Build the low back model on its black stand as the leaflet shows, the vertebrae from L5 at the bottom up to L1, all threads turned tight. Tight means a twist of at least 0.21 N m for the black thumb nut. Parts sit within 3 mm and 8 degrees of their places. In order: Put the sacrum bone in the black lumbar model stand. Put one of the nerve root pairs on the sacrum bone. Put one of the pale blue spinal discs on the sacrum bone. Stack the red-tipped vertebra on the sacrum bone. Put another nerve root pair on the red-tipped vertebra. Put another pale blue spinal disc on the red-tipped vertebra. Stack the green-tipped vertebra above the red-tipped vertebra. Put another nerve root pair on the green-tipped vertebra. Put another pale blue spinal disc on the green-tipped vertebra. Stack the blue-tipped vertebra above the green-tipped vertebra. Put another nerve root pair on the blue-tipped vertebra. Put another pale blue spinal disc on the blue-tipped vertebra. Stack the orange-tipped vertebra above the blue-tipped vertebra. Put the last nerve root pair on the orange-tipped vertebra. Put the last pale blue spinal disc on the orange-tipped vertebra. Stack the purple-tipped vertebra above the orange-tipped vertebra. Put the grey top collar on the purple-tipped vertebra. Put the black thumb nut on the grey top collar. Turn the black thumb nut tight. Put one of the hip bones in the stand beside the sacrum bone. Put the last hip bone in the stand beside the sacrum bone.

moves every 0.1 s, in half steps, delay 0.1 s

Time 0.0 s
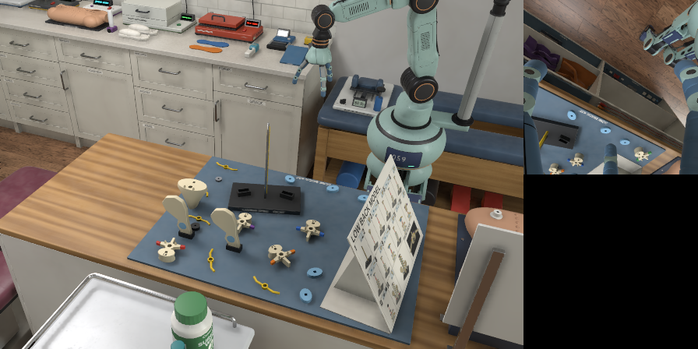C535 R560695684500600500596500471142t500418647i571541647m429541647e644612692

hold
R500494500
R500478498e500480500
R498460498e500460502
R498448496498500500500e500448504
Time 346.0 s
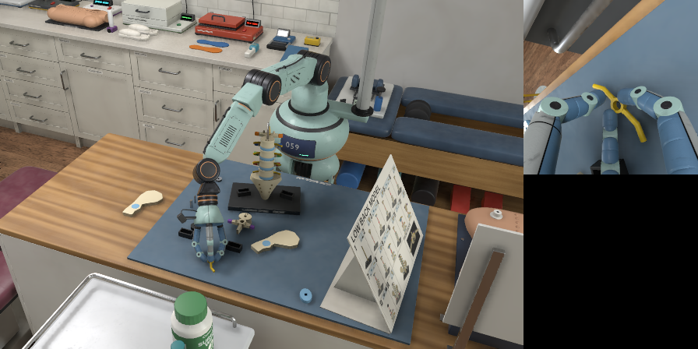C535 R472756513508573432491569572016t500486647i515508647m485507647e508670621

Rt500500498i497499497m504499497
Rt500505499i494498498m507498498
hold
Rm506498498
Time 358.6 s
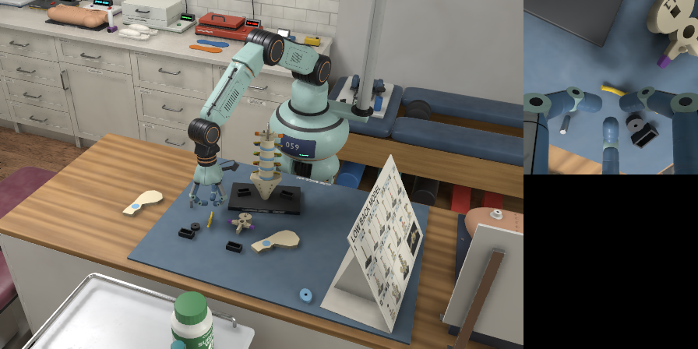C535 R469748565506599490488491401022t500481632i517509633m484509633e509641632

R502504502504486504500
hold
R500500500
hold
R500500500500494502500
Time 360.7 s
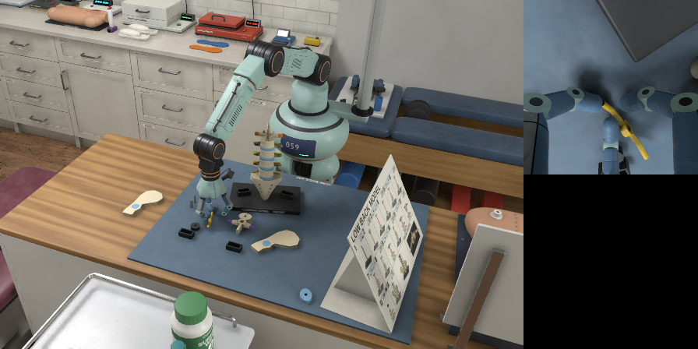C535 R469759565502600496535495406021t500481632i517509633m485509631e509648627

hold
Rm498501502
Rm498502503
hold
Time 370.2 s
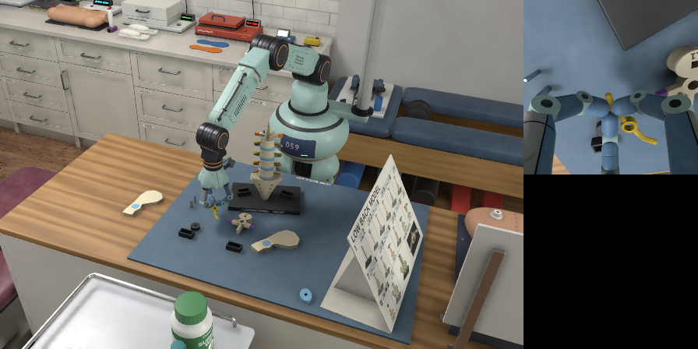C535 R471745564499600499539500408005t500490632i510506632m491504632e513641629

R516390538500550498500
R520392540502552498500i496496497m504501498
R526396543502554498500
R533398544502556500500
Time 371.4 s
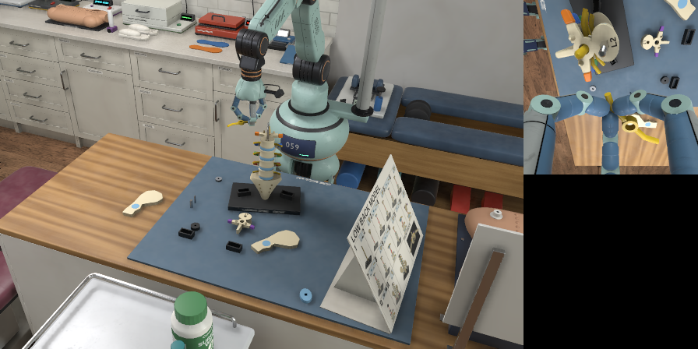C535 R500683588499600500419499441005t500490632i510505632m491504632e539600664

R558484522502550498500
R529516513500526498500
R510520503500510498500
R504508500
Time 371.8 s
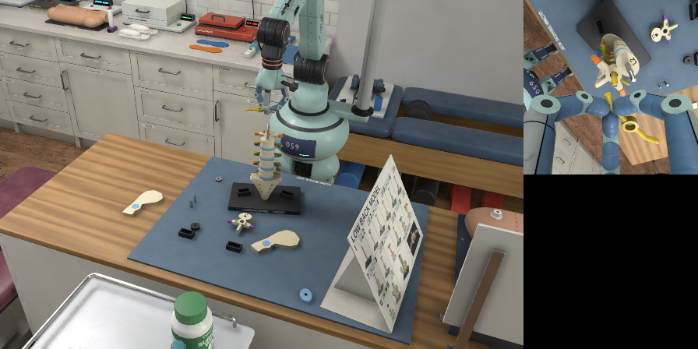C535 R513679593499600501403499474005t500490632i510505632m492504632e545596671

hold
hold
R517504494502500498500
R531510489505502494500
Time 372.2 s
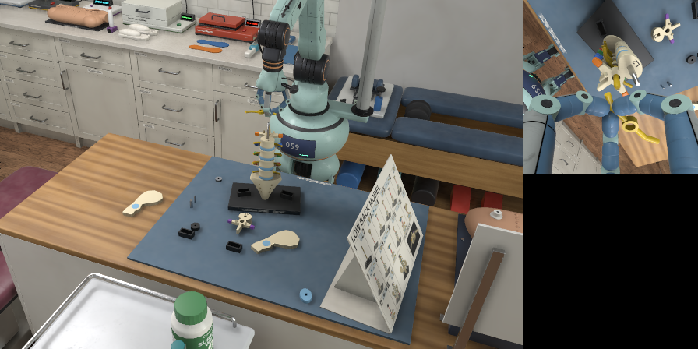C535 R514680593499600501403500476005t500490632i510505632m492504632e545596671

R531520489505502494500
R523530492504500496500
R510536497
R502538500
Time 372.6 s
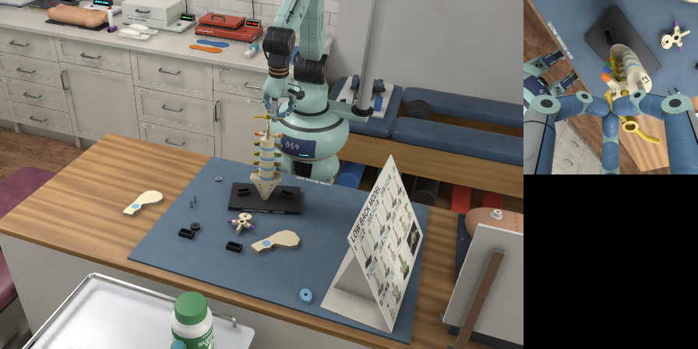C535 R520684591502600504403503477005t500490632i510505632m492504632e545598668

R500532502t500502498m503502499
R500522500
hold
hold
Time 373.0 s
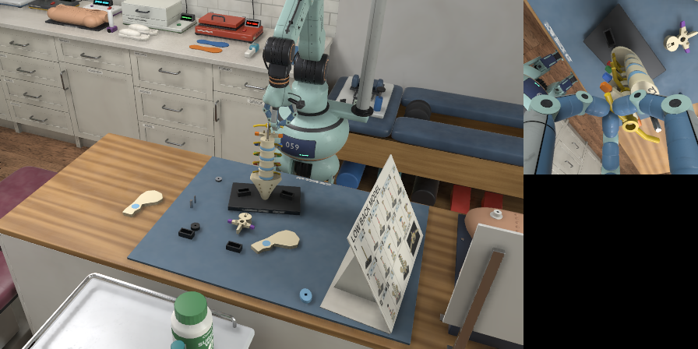C535 R520691591503600504403504476005t500490632i510505632m492505632e544598666

R500500500
hold
R500502500
R500508500500502502500
R502516500500504504500
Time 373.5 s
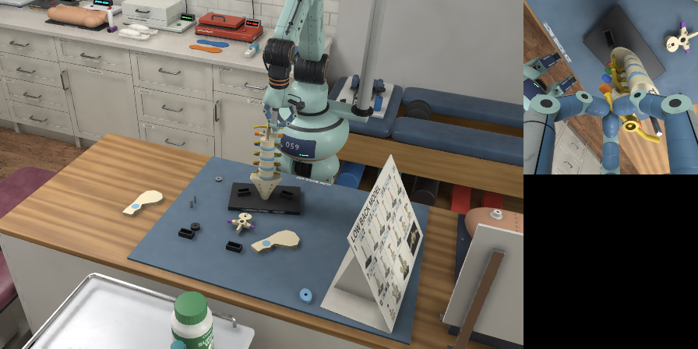C535 R520692591502600504403503477005t500490632i510505632m492505632e544598666

R502520500500504504500
R502520498500504504500
hold
R500504500t500502499i497498498m502501499
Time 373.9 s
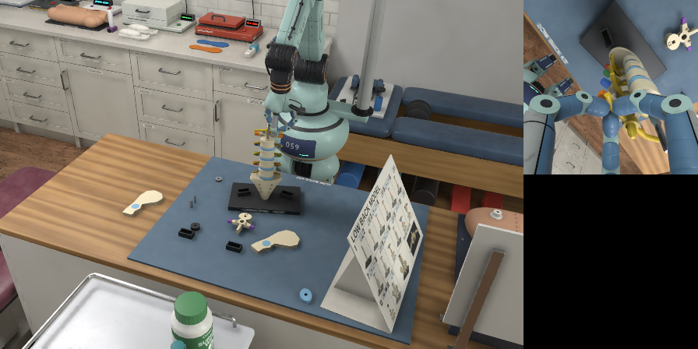C535 R521696591500600504402500479005t500490632i510505632m492505632e545599665

Rt500501500i499499500m501500500
Rt500499500i501500500m499501500
Rt500496500i503501500m497502500
Rt500495500i503502500m496502500
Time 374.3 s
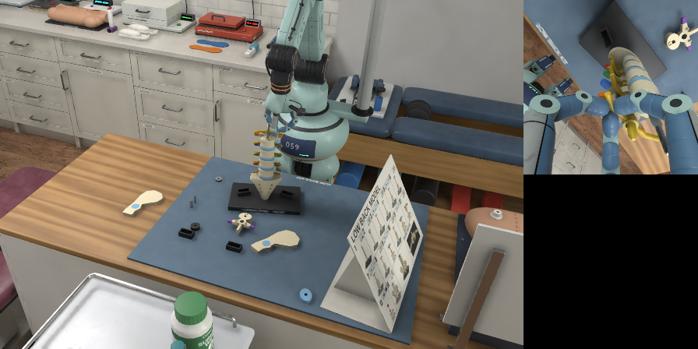C535 R520696591500600504402500479007t500489632i511506633m491505632e545599665

Ri503502500m497502500
Ri501501500m497502500
Rm498501500
Ri500501500
hold
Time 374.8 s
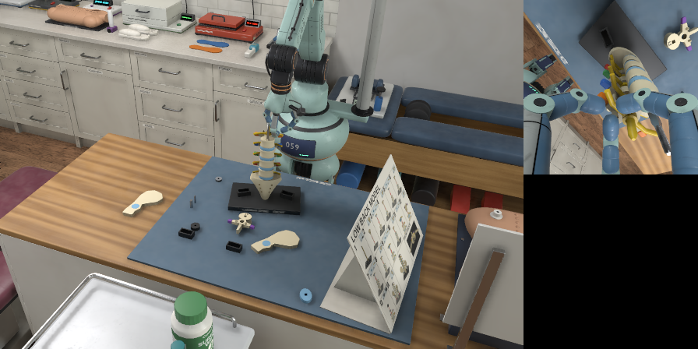C535 R520696591500600504402500479015t500485632i514507632m487508632e545599665

hold
R500482500
R500460500
R500438500
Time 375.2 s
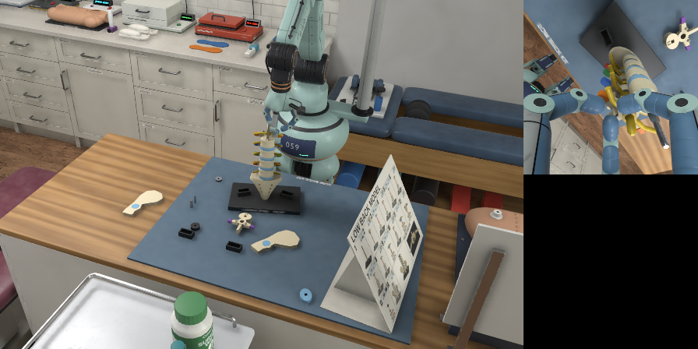C535 R520693591500600504402500479016t500485632i514508633m486508632e545599665

R500428500
R502434500502500500500
R502452500
R500474500
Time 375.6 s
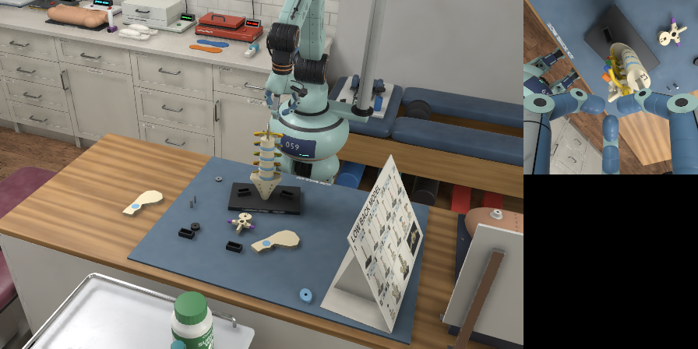C535 R521679591499600504402500479016t500485632i514508633m486508632e546597669

hold
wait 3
Rt500499501m499500501
Rt500492507i507504507m493504507
Rt500474515i524514516m476514516
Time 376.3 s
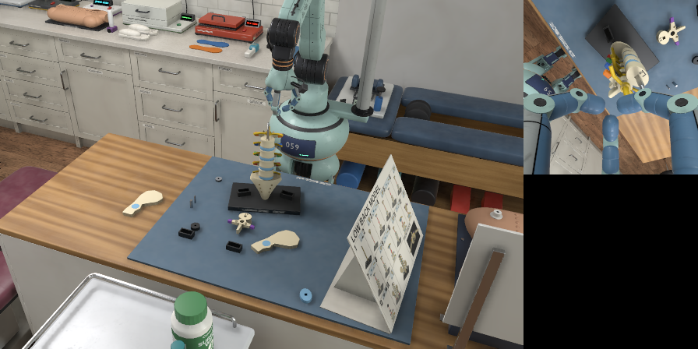C535 R521677591499600505402500480016t500484632i514508633m486508632e546597670

Rt500449515i543525515m458525515
Rt500446507i544525507m456525507
Rt500462499i535520499m465520499
Rt500482496
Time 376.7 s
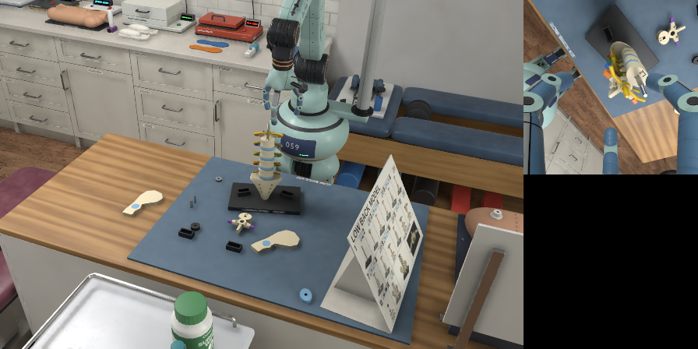C535 R521677591499600505402500480107t500436650i552530650m448530650e546597670

Rt500494498
Ri502501499
hold
R500502498500498502500t500506500i495497499m505497499
